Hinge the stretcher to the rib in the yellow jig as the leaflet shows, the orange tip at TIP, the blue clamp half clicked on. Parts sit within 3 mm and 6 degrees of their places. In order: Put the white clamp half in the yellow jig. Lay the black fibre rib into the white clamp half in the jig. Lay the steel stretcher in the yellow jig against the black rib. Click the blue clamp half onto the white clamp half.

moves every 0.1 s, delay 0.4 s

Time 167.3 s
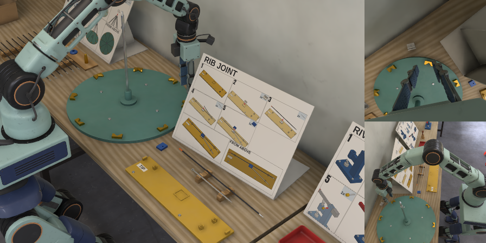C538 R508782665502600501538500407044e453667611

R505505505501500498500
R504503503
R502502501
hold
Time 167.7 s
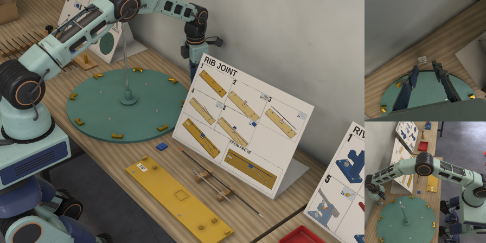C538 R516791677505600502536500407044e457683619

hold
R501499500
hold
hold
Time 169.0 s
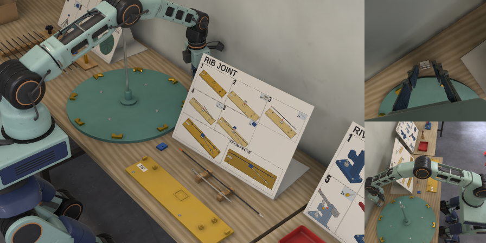C538 R517796678506600502536500407044e458687620

hold
R500500500500500500460
R500500500500500500460
R500500500500500500460
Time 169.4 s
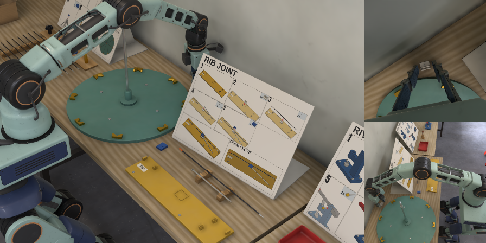C538 R517798678507600502536500407044e458687621

hold
hold
hold
hold
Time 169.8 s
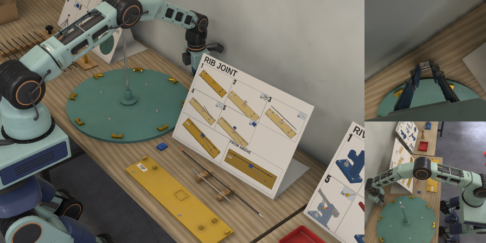C538 R517798678507600502536500407029e458687621

hold
R500490499
R499479498500501500500
R494470492500505501500e496475490
R488470484499511502500e493468487
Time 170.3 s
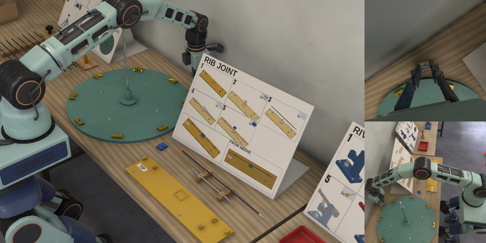C538 R517798678507600502536500407029e458687621

R480477472499519502500
R471486462499526503500
R467491455499531503500
R466490450499534503500
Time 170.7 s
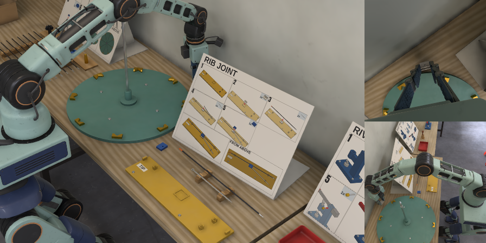C538 R515787674506600502528500404029e456677617

R467489448500534503500
R469488447500533502500
R472489445499534502500
R476492445499534502500
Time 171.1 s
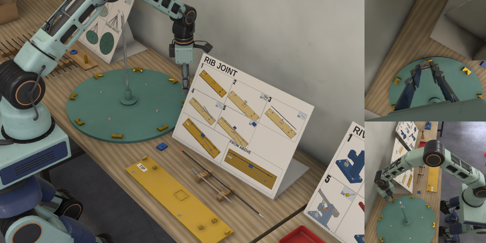C538 R504782659504600500491500400029e449663612

R484496443500534502500
R492499440500536502500
R501502439500537501500
R507504439499538501500
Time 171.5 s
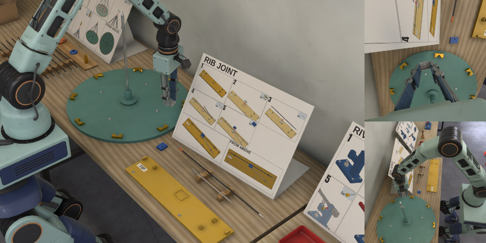C538 R491777636502600500443501418029e438646602

R511505440499538500500
R513506441499537500500
R514508441498536500500
R514508441498536500500
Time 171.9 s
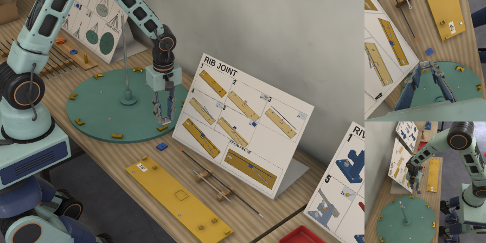C538 R489778606500600500406500466029e435639591

R514507441498537500500e518508486
R513506442498536501500
R512508444497534501500
R511512451497530501500
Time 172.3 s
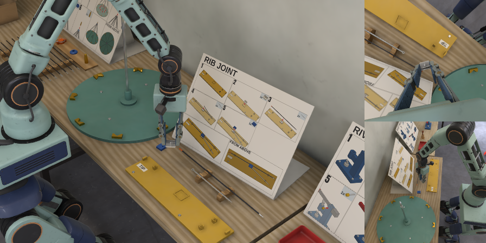C538 R494780583500600499401500514029e439640587

R508516464497522501500
R505518477498514502500
R503514486498508501500
R502510492499505500500
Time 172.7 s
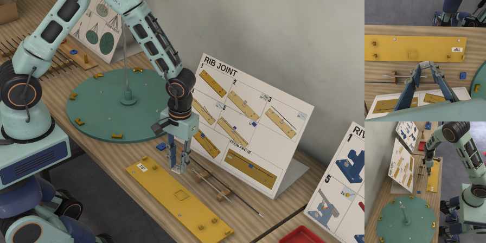C538 R500784556497600497425499566029e450647581

R501507495499503500500
R501505497499502500500
hold
R500501500
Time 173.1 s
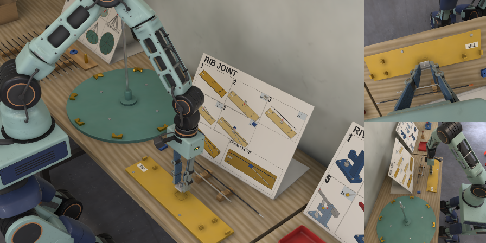C538 R501790549494600496436500577029e456652580

hold
hold
hold
hold
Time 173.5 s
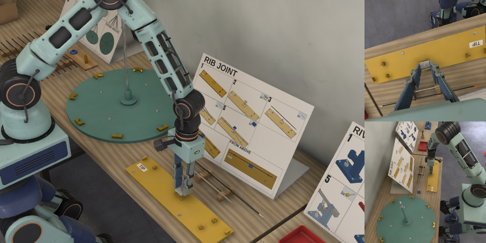C538 R501792548494600495438500579029e458654580

hold
R500501500501500501500
R500503499501500504500
R500504498501500506500
R500504499500500506500
R501503499500500504500
R501504500
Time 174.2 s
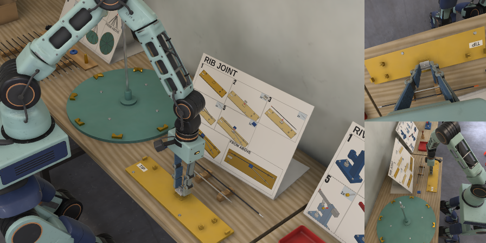C538 R501792548493600496438499579029e458654580

R501503500
R502502500
R503501500500500499500
R501502500500500496500
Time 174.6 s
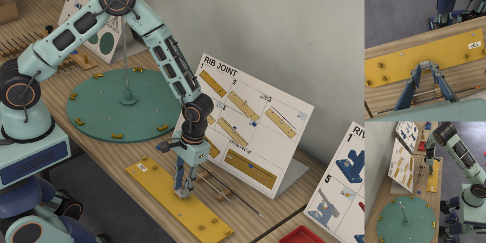C538 R502794548485599496438494578029e462659580

R500502500500500493500
R499502500500500493500
R499502500500500496500
R499502500499500498500
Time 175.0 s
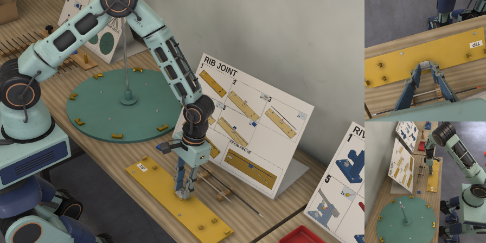C538 R502795548486599496438494578029e462660580

hold
R500502500500500500500
hold
R500501500500500500513
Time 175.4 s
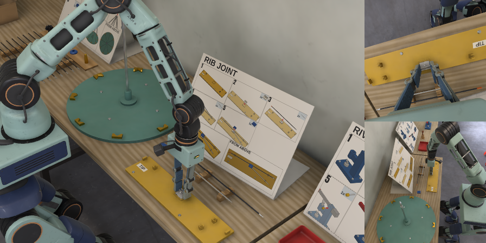C538 R502795548495600496438501578029e459656579

hold
R500500499
R499499500
hold
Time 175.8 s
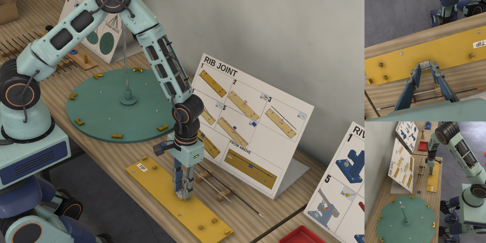C538 R502795548495600496438501578029e459656579

hold
hold
R500489500
R502479500501498500474
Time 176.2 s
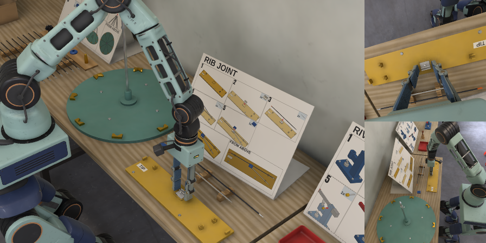C538 R501795548495600496438501578042e459656579

R509478499501490499500
R517485499502482499500
R525493498502473499500
R530498497502466499500
R534502497502461499500
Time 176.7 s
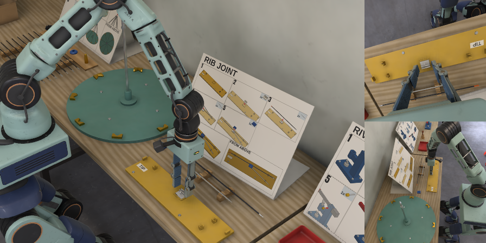C538 R502789548496600496435500576039e456652578

R535503497502461499500
R535503497502460499500
R534503497502460499500
R534503498501461499500
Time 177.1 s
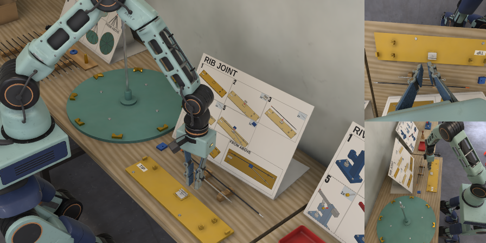C538 R513787547498600498409500542016e459654572

R533503498501464499500
R526504498501470499500
R519504498501478499500e507513487
R513504500500485499500e505510490
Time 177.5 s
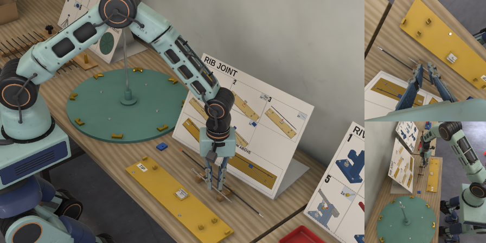C538 R526788545499600499400499491016e464660566

R508503500500490500500e503506495
R505502501500494500500
R503502500500496499500
hold
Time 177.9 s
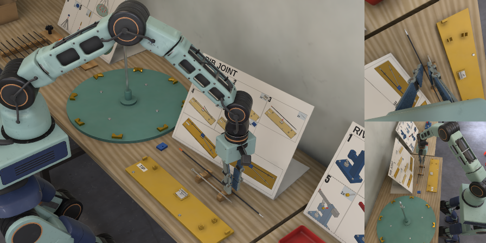C538 R538789545500600500415500448016e469667560

hold
hold
hold
hold
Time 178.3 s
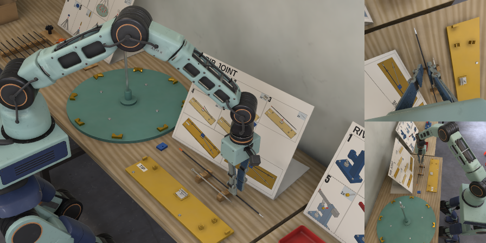C538 R541791545500600500421500438016e470670559

R500505500
R500510500
R499511500
R500508500
R500505500
R500504500
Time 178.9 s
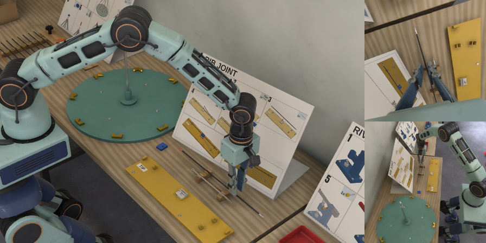C538 R540792545500600500421500438016e471671559

hold
hold
R500500500500500500484
hold
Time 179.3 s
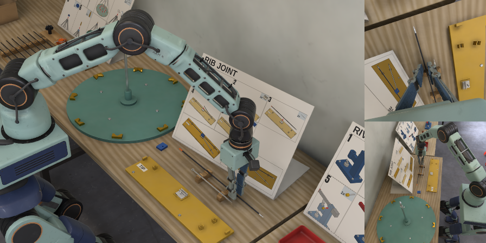C538 R540795545500600500421500438016e471672558

hold
hold
hold
hold
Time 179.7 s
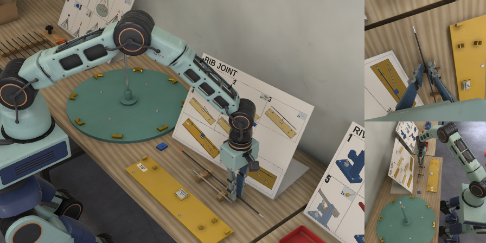C538 R540796545500600500421500438015e472672558

hold
hold
R499491500
R497482499
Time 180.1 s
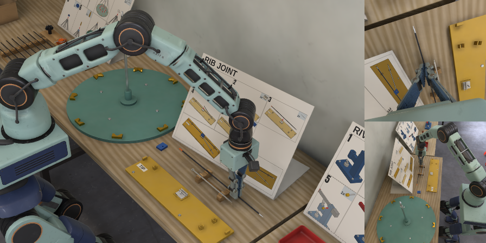C538 R540796545500600500421500438002e472672558

R490476496
R480477491501500501500
R468483485
R458491482
R457501483
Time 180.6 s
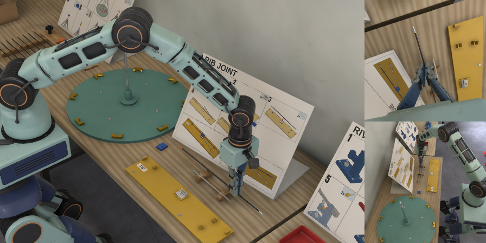C538 R540792545501600500421500438002e470669559

R463510485
R475516490
R486516494
R492513496
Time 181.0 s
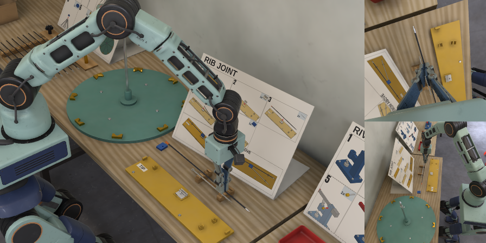C538 R525785538501600501421501438002e460656555

R495510497499500500500
R497507499
R498505500
hold
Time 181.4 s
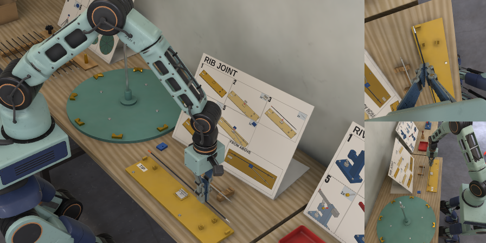C538 R515790534500600501421500438002e459655553

hold
hold
R500500500
hold
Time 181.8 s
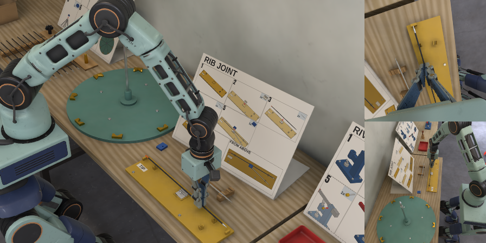C538 R514794533500600500422500438002e460656552

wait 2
R500501500
R500503499
R500504499
R500503500
R500503501
R500503500
